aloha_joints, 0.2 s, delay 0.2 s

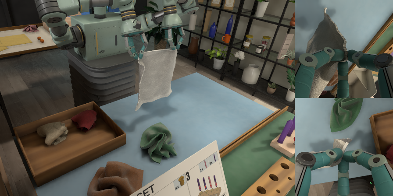R joints 129 25 -94 106 -112 108 0, 482 -76 339, 42 0 -91, -63 -71 -29, 1, tips 0 -11 145, 4 5 143, -7 3 143. L joints 123 34 -87 105 -118 120 92, 483 140 339, 34 0 -94, 47 86 17, 6, tips 0 12 144, 10 -2 143, -8 -6 144. Torso joints 285. Base. Camera 1198 -614 712, -64 54 -54, 62 78 6
[2.150, 0.589, -1.516, 1.837, -2.055, 2.092, 1.597, 0.04, 0.000, 0.012, 0.144, 0.010, -0.002, 0.143, -0.008, -0.006, 0.144, 2.248, 0.438, -1.636, 1.851, -1.950, 1.876, 0.008, 0.01, 0.000, -0.011, 0.145, 0.004, 0.005, 0.143, -0.007, 0.003, 0.143, 0.285, 0.000, 0.000, 0.000]

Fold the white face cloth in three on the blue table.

[2.151, 0.583, -1.515, 1.835, -2.055, 2.093, 1.601, 0.00, 0.000, 0.001, 0.138, -0.005, 0.003, 0.135, 0.005, 0.003, 0.135, 2.249, 0.446, -1.636, 1.857, -1.950, 1.876, 0.007, 0.00, 0.000, 0.002, 0.138, -0.008, -0.005, 0.134, 0.006, -0.004, 0.134, 0.285, 0.001, 0.110, -0.006]
